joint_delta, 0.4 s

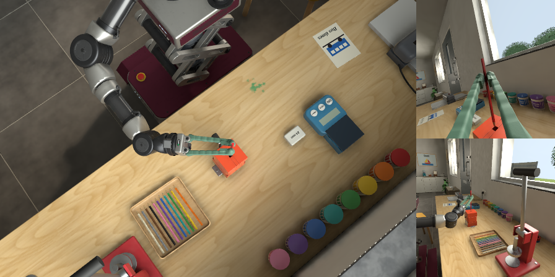R joints -4 114 87 85 5 49 -113, 259 574 240, -67 68 31, 71 70 0, 6. Torso joints 216. Camera 449 727 1294, -15 -19 -97, -79 61 0

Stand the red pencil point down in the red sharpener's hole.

R497490474491533510468494
